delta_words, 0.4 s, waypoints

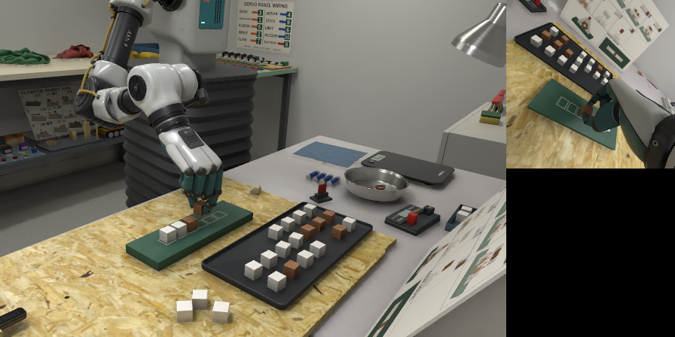R -73 329 688, 0 100 0, 79 0 -61, 7, tips 15 32 124, 16 61 126, 6 45 62, -10 42 56, -22 42 51. Base. Camera 399, 2 35 94, 100 -6 0

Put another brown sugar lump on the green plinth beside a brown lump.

R down 23 near 2 tipaway 0 close 7t501510497i501490496m500500500r500500500l500500500 B500500500
